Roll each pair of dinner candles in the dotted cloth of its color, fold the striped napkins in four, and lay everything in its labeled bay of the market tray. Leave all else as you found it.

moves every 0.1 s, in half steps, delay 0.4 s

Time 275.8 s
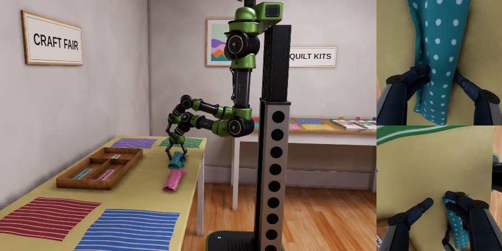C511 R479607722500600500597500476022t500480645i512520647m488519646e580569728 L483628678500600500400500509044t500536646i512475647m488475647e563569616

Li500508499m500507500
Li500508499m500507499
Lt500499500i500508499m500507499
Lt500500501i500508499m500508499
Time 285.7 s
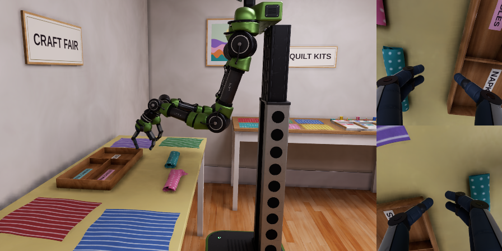C511 R447606711500600500598500480022t500480645i512520647m488519646e548567722 L440606657500600500400500507058t500538645i512463646m488463646e537566626

hold
L502498500
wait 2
B500498500
B499492500
B499484500
B498475500
B497466499
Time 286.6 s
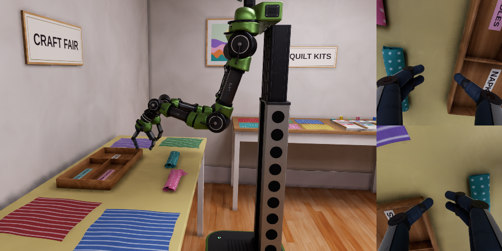C511 R447606711500600500598500480022t500480645i512520647m488519646e548567723 L440606657500600500400500507058t500538645i512463646m488463646e537566626

B497458499
B497452500
B496446500
B495441499
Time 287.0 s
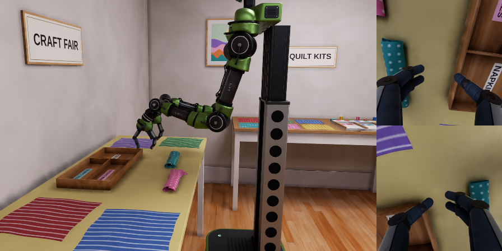C511 R448606718500600501598500480022t500480645i512520647m488519646e549567729 L441606664500600501400500507058t500538645i512463646m488463646e538566632

B495437499
B495434500
B495432500
B494431499
